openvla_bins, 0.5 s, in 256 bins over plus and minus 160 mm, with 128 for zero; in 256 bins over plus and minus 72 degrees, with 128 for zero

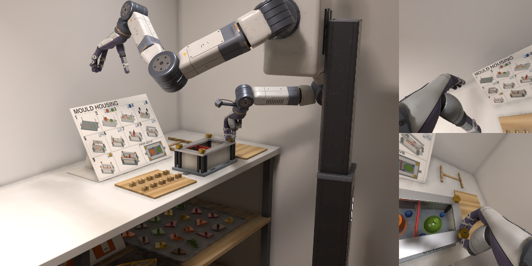R 131 20 2189, 0 97 25, -30 -24 93, 17, tips 11 31 124, 25 62 125, 7 64 126, -10 43 56, -22 42 51. L -309 -226 1852, 0 97 25, 92 10 -39, 96, tips 15 12 123, 21 -106 124, 4 -106 125, -13 -107 122, -28 -104 102. Base. Camera 666, 0 -97 -25

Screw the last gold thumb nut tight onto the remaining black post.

128 128 128 128 154 135 5 129 128 128 128 128 128 128 128 128 128 128 128 128 128 128 128 128 128 128 128 128 255 128 128 128 128 128 128 128 128 128 128 128 128 128 128 128 128 128 128
